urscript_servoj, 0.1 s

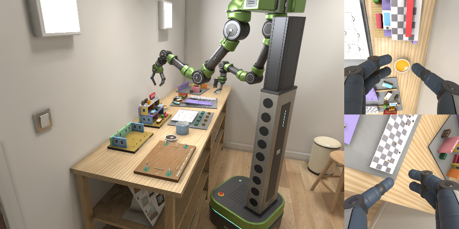R joints 10 12 93 5 -110 8, 603 -299 967, 56 -10 -82, 78 -27 56, 24, tips 0 -21 145, 12 20 146, -12 20 146. L joints 7 31 85 -12 -78 -163, 694 323 1092, 0 0 -100, 90 43 0, 33, tips 0 25 146, 12 -24 147, -12 -25 147. Torso joints 759. Base. Camera -764 1473 1537, 70 -62 -35, -66 -75 0
servoj([0.1680, 0.2119, 1.6156, 0.0894, -1.9147, 0.1379]) # right
rq_move(207) # right
set_thumb([0.000, -0.021, 0.145]) # right
set_index([0.012, 0.020, 0.146]) # right
set_middle([-0.012, 0.020, 0.146]) # right
servoj([0.1283, 0.5449, 1.4854, -0.2082, -1.3577, -2.8475]) # left
rq_move(189) # left
set_thumb([0.000, 0.025, 0.146]) # left
set_index([0.012, -0.024, 0.147]) # left
set_middle([-0.012, -0.025, 0.147]) # left
set_torso([0.759])
set_base([0.000, 0.000, 0.0000])

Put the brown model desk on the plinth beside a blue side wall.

servoj([0.1674, 0.2096, 1.6201, 0.0893, -1.9155, 0.1386]) # right
set_thumb([0.000, -0.020, 0.145]) # right
set_index([0.012, 0.019, 0.146]) # right
set_middle([-0.012, 0.019, 0.146]) # right
servoj([0.1288, 0.5422, 1.4909, -0.2075, -1.3588, -2.8486]) # left
set_base([0.016, -0.040, -0.1091])
